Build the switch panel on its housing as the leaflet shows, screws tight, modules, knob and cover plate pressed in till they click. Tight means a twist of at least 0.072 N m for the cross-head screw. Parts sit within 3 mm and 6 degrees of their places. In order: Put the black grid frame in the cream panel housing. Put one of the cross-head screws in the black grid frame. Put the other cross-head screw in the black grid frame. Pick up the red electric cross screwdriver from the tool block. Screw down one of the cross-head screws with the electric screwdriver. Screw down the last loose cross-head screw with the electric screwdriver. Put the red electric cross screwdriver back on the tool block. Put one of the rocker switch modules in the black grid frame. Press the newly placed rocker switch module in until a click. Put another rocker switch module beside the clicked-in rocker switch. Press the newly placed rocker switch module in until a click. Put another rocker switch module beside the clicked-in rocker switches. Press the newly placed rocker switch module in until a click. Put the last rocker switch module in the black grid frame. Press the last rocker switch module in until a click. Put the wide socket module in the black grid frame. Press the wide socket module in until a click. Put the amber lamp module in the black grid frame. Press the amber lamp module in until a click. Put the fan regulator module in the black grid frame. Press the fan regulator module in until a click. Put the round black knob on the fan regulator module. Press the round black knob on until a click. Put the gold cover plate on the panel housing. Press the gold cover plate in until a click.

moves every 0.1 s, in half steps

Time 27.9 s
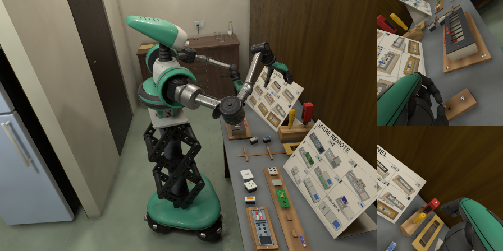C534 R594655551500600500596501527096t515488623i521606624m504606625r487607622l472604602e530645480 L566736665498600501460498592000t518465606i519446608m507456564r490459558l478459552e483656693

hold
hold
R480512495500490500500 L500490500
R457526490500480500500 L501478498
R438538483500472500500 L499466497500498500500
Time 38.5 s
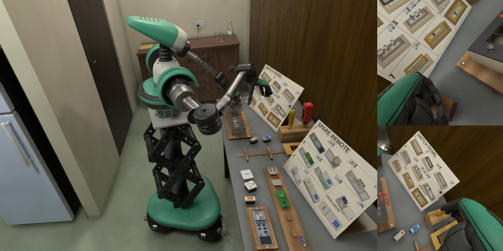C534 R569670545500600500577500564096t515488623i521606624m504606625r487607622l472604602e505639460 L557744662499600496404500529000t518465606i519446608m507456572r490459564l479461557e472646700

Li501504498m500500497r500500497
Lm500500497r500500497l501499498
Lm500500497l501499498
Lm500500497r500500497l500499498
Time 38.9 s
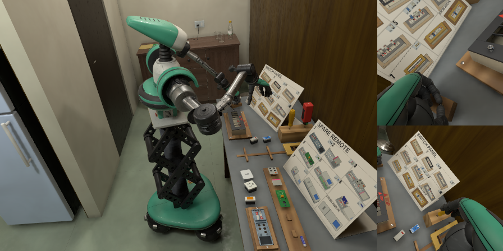C534 R569670545500600500577500564096t515488623i521606624m504606625r487607622l472604602e505639460 L557744662499600496404500529000t517465606i519446608m507456568r490459560l479460555e472646700

L500496500
L500492500m500500497r500499498l500499498
L500488500
L500486500
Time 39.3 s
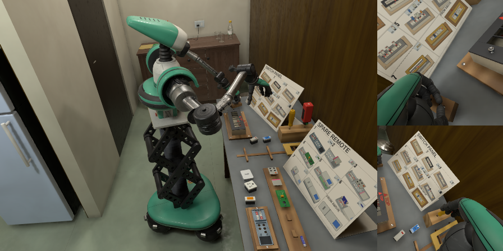C534 R569670545500600500577500564096t515488623i521606624m504606625r487607622l472604602e505639460 L557742662499600496404500528000t517465606i519446608m507456565r490458558l479459553e471646701

L498482499
L500480500e496486502
L500476500e496484502
L501474498e496484502
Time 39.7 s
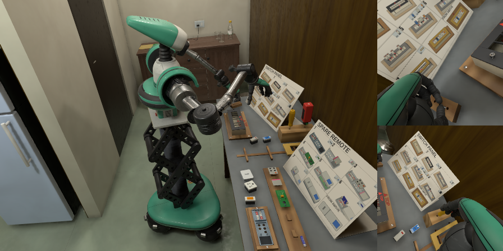C534 R569670545500600500577500564096t515488623i521606624m504606625r487607622l472604602e504639460 L557738662499600496404500529000t517465606i519446608m507456565r490458558l479459552e470643701

L498482499
hold
hold
hold
L501488498
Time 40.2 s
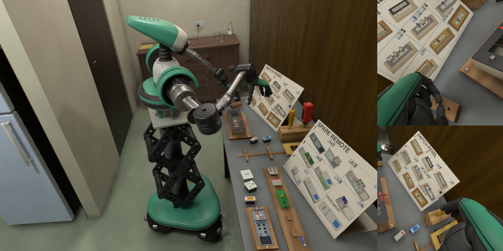C534 R569670545500600500577500564096t515488623i521606624m504606625r487607622l472604602e504639460 L557736662499600496404500529000t517465606i519446608m507456565r490458558l479459552e470642702

L501476498
L500464496500498500500
L498462487
L499470464500496500500
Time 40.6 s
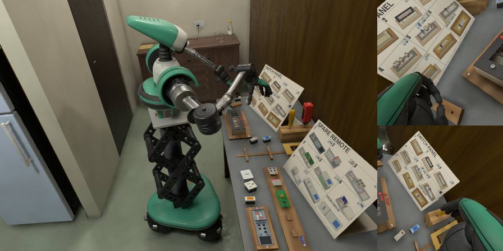C534 R569670545500600500577500564096t515488623i521606624m504606625r487607622l472604602e504639460 L557729660499600497404500527000t517465606i519446608m507456565r490458558l479459552e468640702

L499484445500494500500
L498496428502494501500
R500500500 L497496421500492500500
L497496418500492500500e535510486
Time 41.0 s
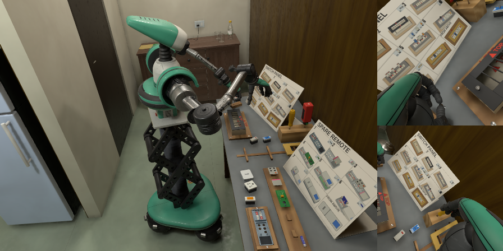C534 R569670545500600500577500564096t515488623i521606624m504606625r487607622l472604602e504639460 L556728645499600496403499522000t517465606i519446608m507456565r490458558l479459552e471642701

L496496420500492500500
L496498420500492500500
L496498420500492500500
L496498420500492500500
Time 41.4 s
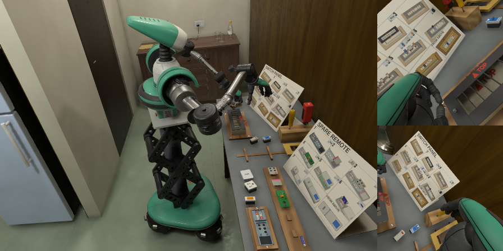C534 R569670545500600500577500564096t515488623i521606624m504606625r487607622l472604602e505639460 L555728628499600496401499517000t517465606i519446608m507456565r490458558l479459552e480645697

L497498421502492501500e552512466
L497498418500492500500e556510459
L497496418500492500500
L496498420500492500500
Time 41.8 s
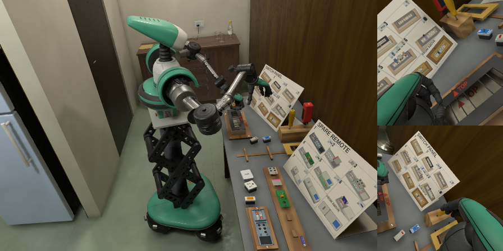C534 R569670545500600500577500564096t515488623i521606624m504606625r487607622l472604602e505639460 L554727612498600496401499511000t517465606i519446608m507456565r490458558l479459552e490648689

L497498421502492501500
L496498420500492500500
L496496420500492500500e547514442
L497498421500494500500e546512437
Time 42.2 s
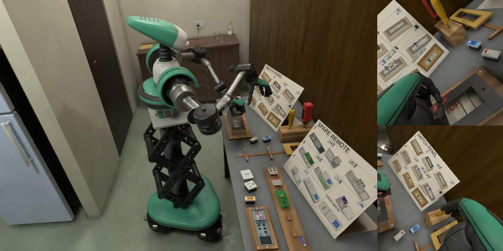C534 R569670545500600500577500564096t515488623i521606624m504606625r487607622l472604602e505639460 L553727595498600496400498505000t517465606i519446608m507456565r490458558l479459552e500653678

L497498421500494500500
L497498425500492500500
L497496432500492500500
L497502444t502496499m500499500r499499499
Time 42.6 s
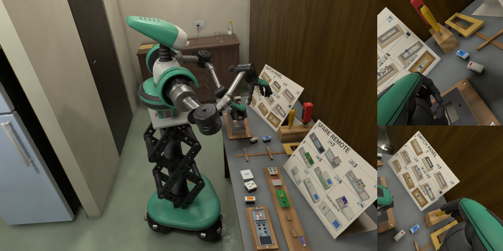C534 R569670545500600500577500564096t515488623i521606624m504606625r487607622l472604602e505639460 L553726580497600496400497500000t517465606i519446608m507456565r490458558l479459552e508656665

L499506457501496498500e517508457
L499514476
L497518489
L499516497
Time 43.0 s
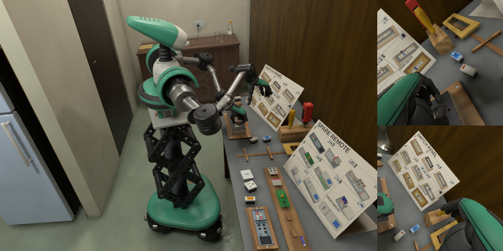C534 R569670545500600500577500564096t515488623i521606624m504606625r487607622l472604602e505639460 L552730576498600497400498499000t519465607i519446608m507455565r490458557l479459552e510658659

hold
hold
hold
L498502499507500511500
L497504498515500521500
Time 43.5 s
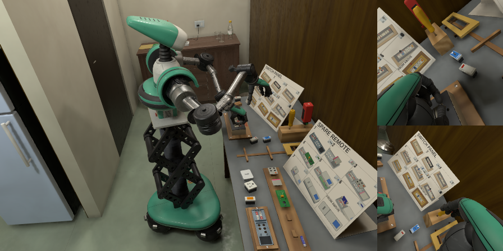C534 R569670545500600500577500564096t515488623i521606624m504606625r487607622l472604602e505639460 L552730576495600498400495499000t519465607i519446608m507455565r490458557l479459552e510658658

L498502496513502517500
hold
hold
L499500502
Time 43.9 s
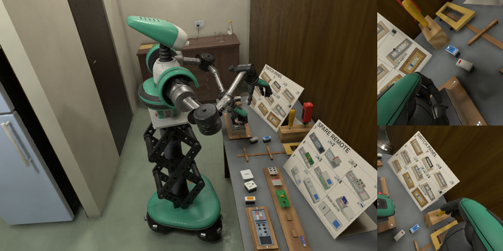C534 R569670545500600500577500564096t515488623i521606624m504606625r487607622l472604602e505639460 L552731575488599504401488499000t519465607i519446608m507455565r490458557l479459552e512658655

hold
hold
hold
L500500500t499496497
hold
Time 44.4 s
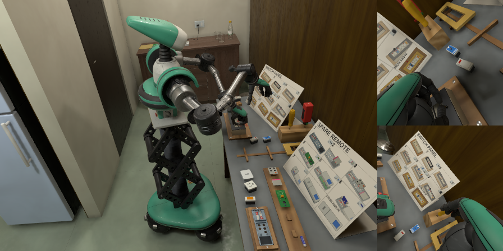C534 R569670545500600500577500564096t515488623i521606624m504606625r487607622l472604602e505639460 L552731575488599504401488499000t519465607i519446608m507455565r490458557l479459552e512658655

hold
L498504499
L496506495
L498506496
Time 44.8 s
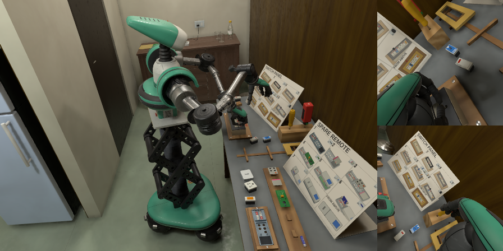C534 R569670545500600500577500564096t515488623i521606624m504606625r487607622l472604602e505639460 L551732575488599504401488499000t517465606i519446608m507455565r490458557l479459552e511658655

L500506500
L501506503
L501506503
L502504504
